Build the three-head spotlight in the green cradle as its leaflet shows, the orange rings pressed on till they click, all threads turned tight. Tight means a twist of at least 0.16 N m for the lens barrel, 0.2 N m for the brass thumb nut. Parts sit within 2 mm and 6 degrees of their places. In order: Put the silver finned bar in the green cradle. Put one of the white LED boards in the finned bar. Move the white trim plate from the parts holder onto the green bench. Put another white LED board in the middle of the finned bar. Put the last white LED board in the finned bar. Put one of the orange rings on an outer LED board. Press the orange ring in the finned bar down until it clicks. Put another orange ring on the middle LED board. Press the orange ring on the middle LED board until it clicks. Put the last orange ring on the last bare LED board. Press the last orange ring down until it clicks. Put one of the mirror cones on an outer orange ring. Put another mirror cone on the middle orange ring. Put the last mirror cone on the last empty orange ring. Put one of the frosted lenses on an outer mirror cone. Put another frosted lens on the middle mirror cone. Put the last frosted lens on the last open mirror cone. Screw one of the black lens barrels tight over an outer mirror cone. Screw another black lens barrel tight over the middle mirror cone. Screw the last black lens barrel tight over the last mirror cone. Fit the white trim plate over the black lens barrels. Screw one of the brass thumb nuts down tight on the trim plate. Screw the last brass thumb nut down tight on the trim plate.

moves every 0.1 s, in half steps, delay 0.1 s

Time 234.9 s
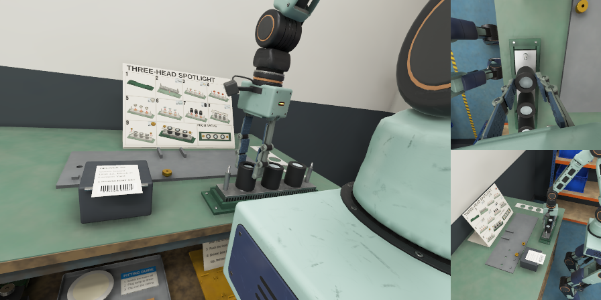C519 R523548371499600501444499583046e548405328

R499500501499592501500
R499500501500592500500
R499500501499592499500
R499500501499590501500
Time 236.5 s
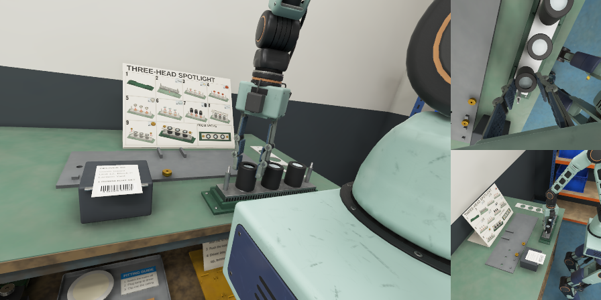C519 R522548370500600500582500442046e533405323

R501500501500590500500
R501500501500592500500
R501500501500590500500
R503500500500590500500
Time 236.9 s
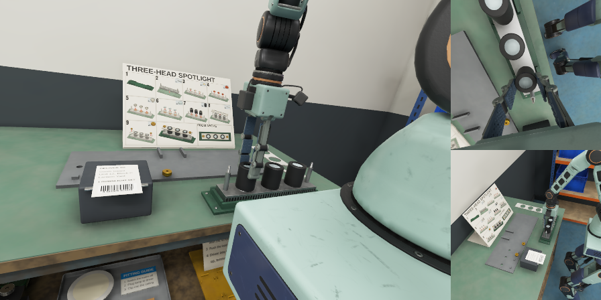C519 R522548371499600500526500403046e529406321

R501500499500590500500
R501500499500592500500
R501500499499590499500
R501500499497590500500
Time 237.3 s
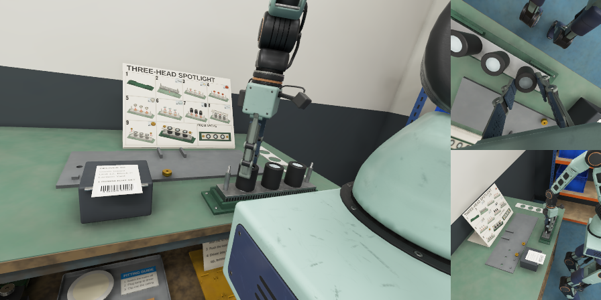C519 R522548371499600500466500406046e525406320

R501500499499590501500
R500500500500582500500
R500498500500568500500
R500498500499544501500
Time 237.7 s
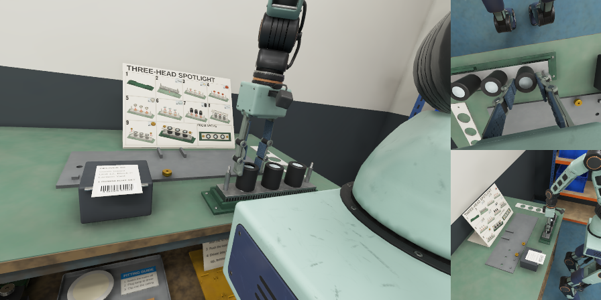C519 R522548371499600501411499455046e520408318

R500498500499518501500
hold
R500498500500500500500
hold
hold
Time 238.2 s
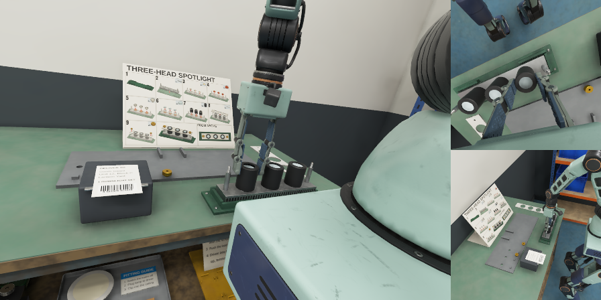C519 R522548371499600500404499474046e518408317

R500498500499498499511
R500500500499492499500
R500500500500470497500
R500500500500446500500
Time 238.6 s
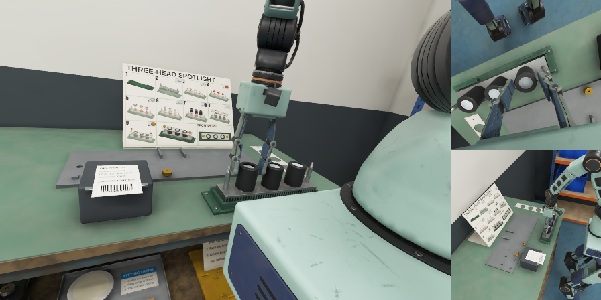C519 R522548371500600500405500468057e517408317

R500500500500422500500
R501500499500404500500
R499500499500398500500
R500500500499396501500
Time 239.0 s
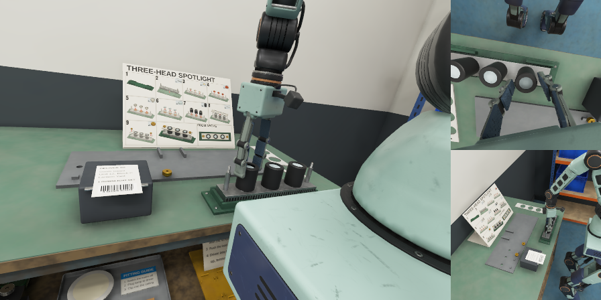C519 R522548371500600500442500419057e522407319

R500500500499396501500
R500500500500396500500
R500500500500396500500
R500500500500398500500
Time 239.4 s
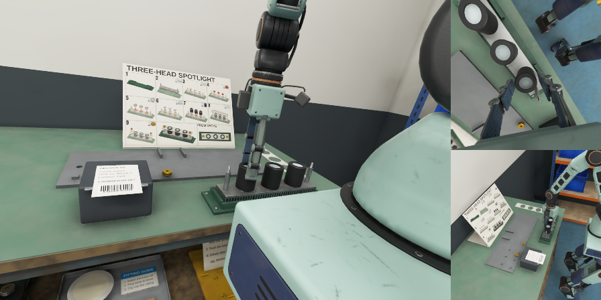C519 R522548371500600500517500402057e528406321

R500500500500396500500
R500500500499396501500
R500500500499398501500
R501500501500398500500
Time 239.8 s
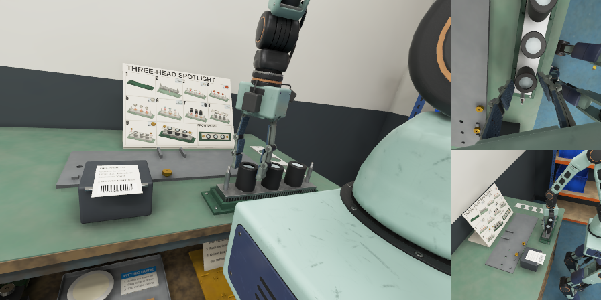C519 R522548371500600500577500436057e533405323

R500498500500396500500
R500500500500396500500
R500500500500396500500
R500500500500398500500
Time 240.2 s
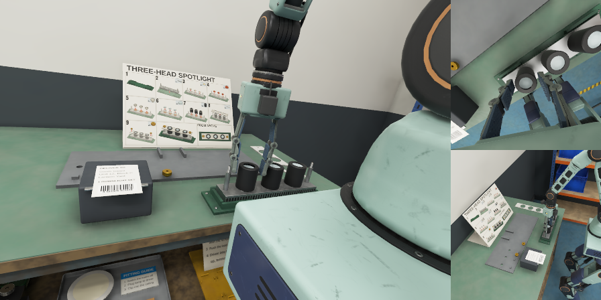C519 R523548371500600500600500509057e537405324

R500500500500396500500
R500500500500398500500
R500500500500398500500
R500500500499398499500
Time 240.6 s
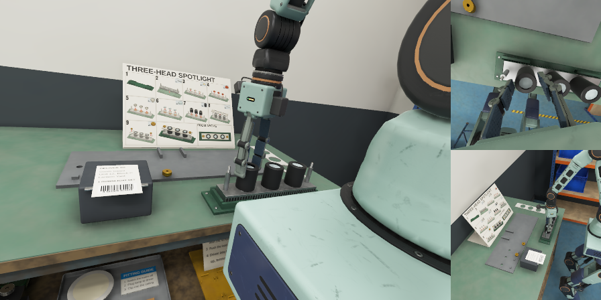C519 R522548371500600500563500577057e541405326

R500500500499396499500
R500500500499396501500
R501500499499396501500
R500500500500396500500
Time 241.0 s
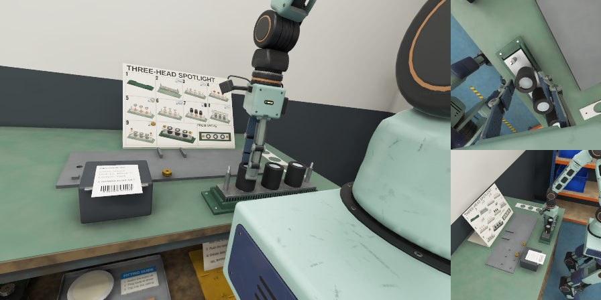C519 R523548371500600500480500598057e545405327

R500500500500396500500
R500500500500396500500
R500500500499396501500
R500500500499396501500
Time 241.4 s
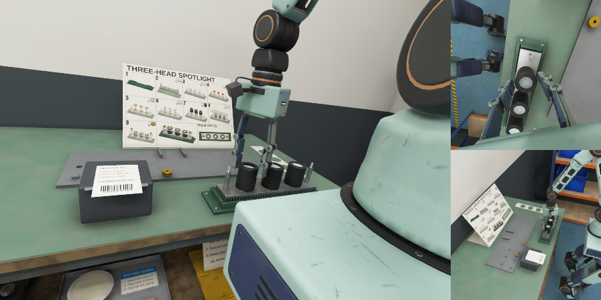C519 R523548371501600500416500554057e550406329

R501500501501398501500
R500500500501400501500
R500500500500414500500
R500502500500434500482
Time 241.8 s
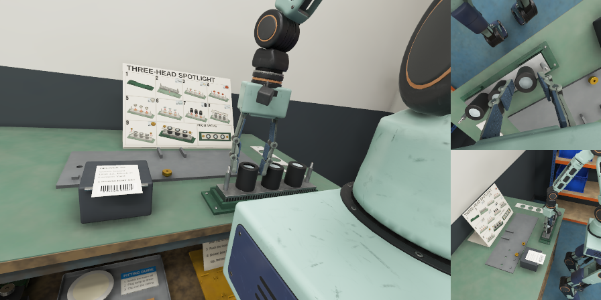C519 R523548371500600500401500489057e555407331

R500500500500462500500
R500500500500486500500
hold
hold
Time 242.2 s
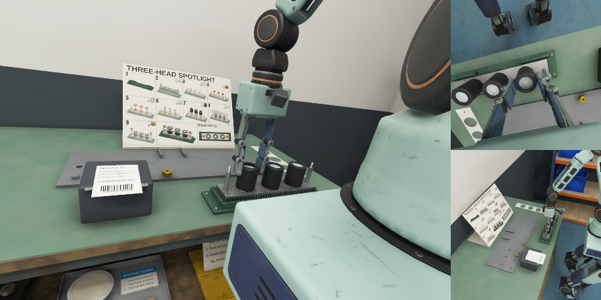C519 R523548371500600500410500457047e558407332

R500500500500500500500
R500500500500500500492
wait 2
R500500500500514500500
R500500500500540500500
R500500500500564500500
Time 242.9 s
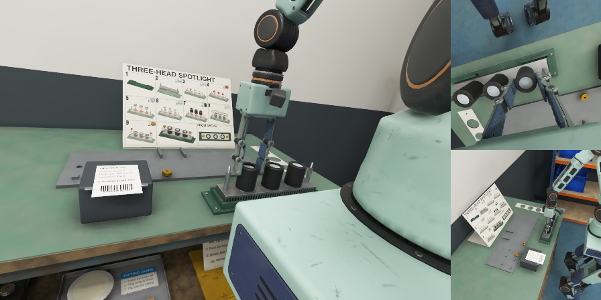C519 R523548371500600500406500465047e558407332

R500500500500580500500
R500500500500588500500
R500500500500590500500
R500500500500590500500
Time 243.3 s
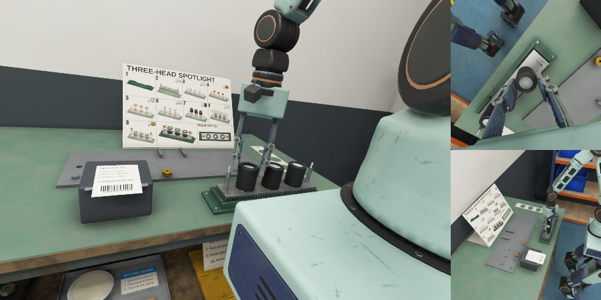C519 R523548371500600500402500517047e553406330

R500500500500592500500
R500500500500590500500
R500500500500590500500
R500500500500588500500
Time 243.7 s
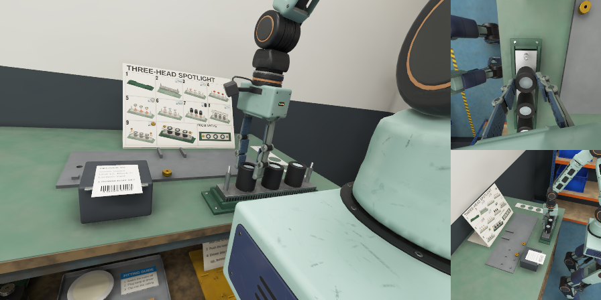C519 R523548371500600500436500576047e549406329

R500500500500590500500
R500500500501590499500
R500500500501592499500
R500500500500590500500
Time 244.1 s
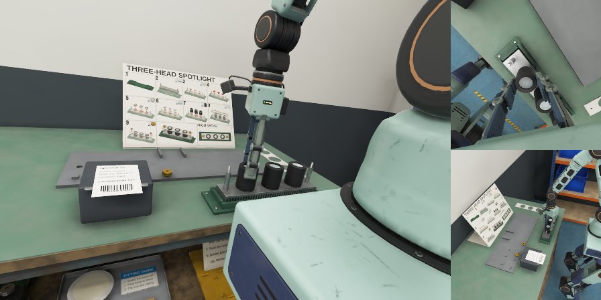C519 R523548371500600500507500600047e545405327

R501500501500590500500
R501500501500590500500
R501500501500592500500
R501500501500590500500
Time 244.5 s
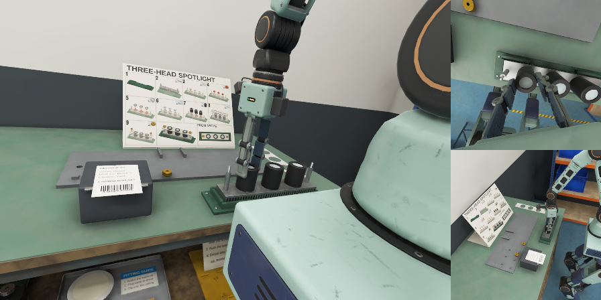C519 R523548371500600500563500578047e541405326

R501500501500592500500
R501500501500590500500
R501500501500590500500
R501500501500590500500
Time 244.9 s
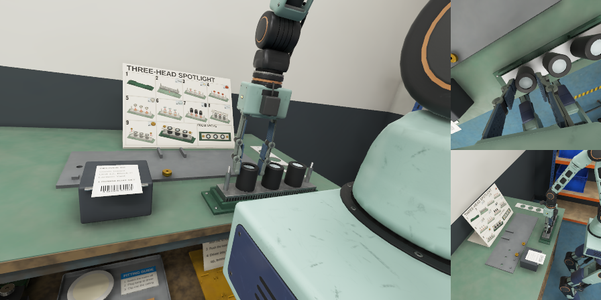C519 R523548371500600500599500512047e538405325

R501500501500590500500
R501500501501590499500
R501500501501592499500
R501500501500592500500
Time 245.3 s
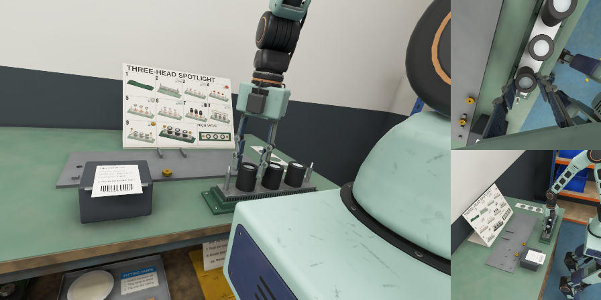C519 R523548371500600500588500453047e534405323

R501500501500590500500
R501500501500590500500
R501500501500590497500
R501500501500590497500
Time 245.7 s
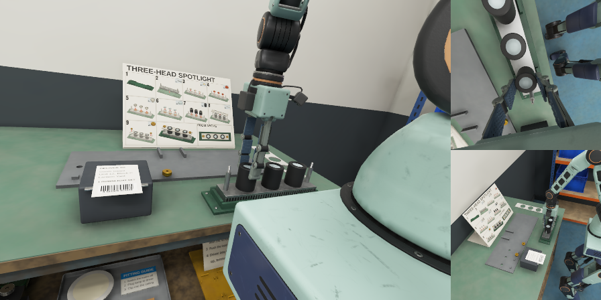C519 R522548371499600500529500404047e530406322

R503500500500592500500
R503500500500592500500
R501500501501590499500
R500500500500590497500
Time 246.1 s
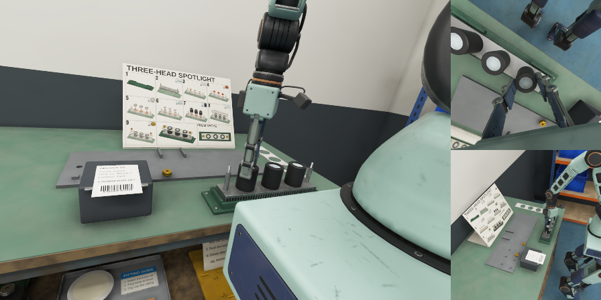C519 R522548371499600500470500405047e526406320

R500500500500590500500
R501500499501588499500
R501500499501578499500
R501500501499564499500
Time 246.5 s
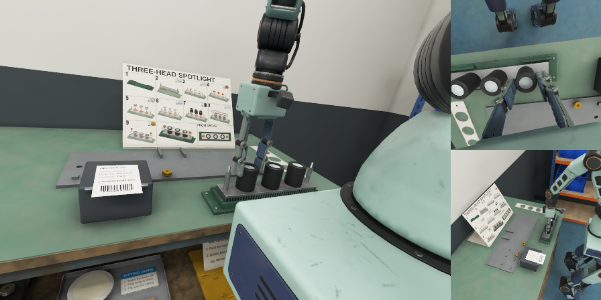C519 R522548371499600500412500452047e520408318

R501500501499536499500
R500500500501512499500
hold
hold
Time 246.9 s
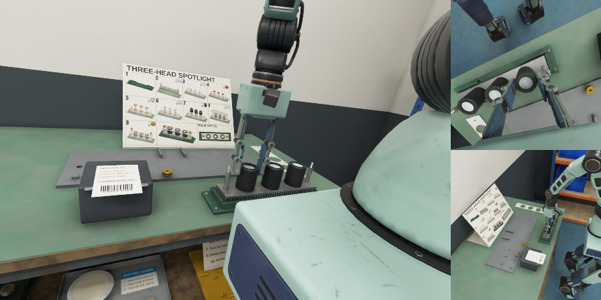C519 R522548371500600500403500474047e517409318

R501500501499498499511
R503500500499492499500
R501500499499470499500
R499500499500444500500
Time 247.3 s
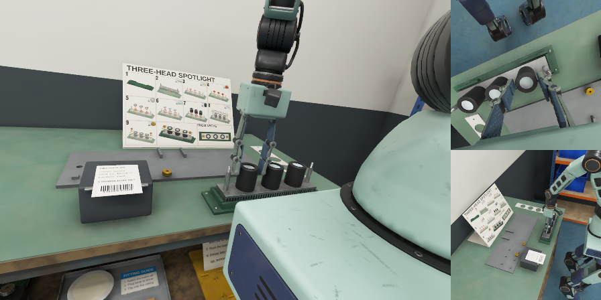C519 R523548371500600500404500471054e517409318

R499500501500422500500
R500500500500406500500
R500500500500398500500
R500500500499396501500
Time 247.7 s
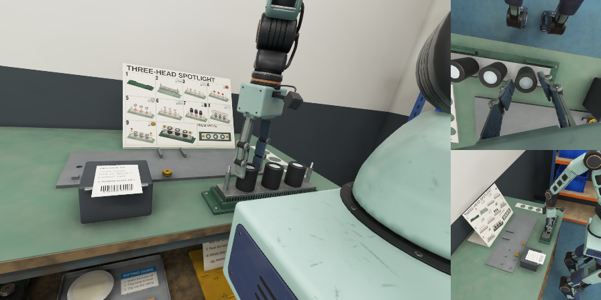C519 R523548371500600500442500419058e522407319

R500500500499396501500
R500500500500398500500
R500500500500398500500
R500500500499398501500
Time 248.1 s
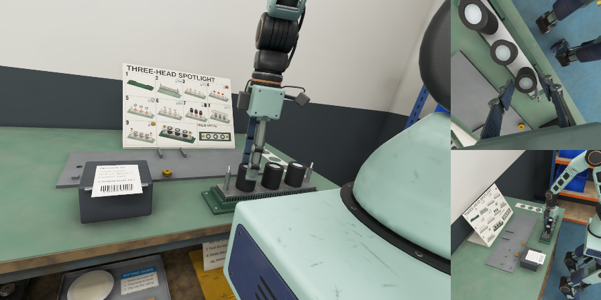C519 R523549371501600500518500402058e528406321

R500500500499398501500
R500500500500398500500
R500500500499396499500
R500500500497396500500
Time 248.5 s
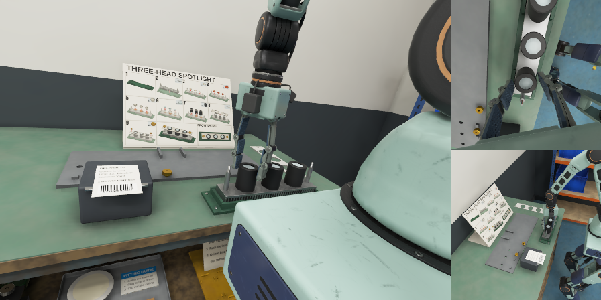C519 R523549371501600500583500444058e533405323

R500500500499398501500
R500500500499398501500
R500500500500396500500
R500500500500398500500
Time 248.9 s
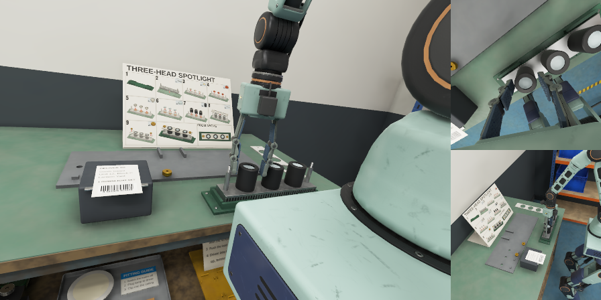C519 R523549371501600500598499519058e537405325

R500500500499396501500
R500500500499396501500
R500500500499396501500
R500500500500396500500
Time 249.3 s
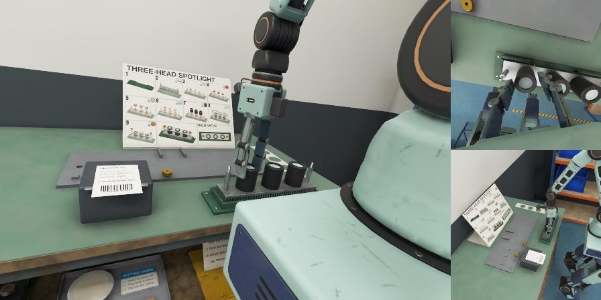C519 R523549371500600500555500583058e541405326

R500500500500398500500
R500500500499398501500
R500500500499396501500
R500500500500396500500
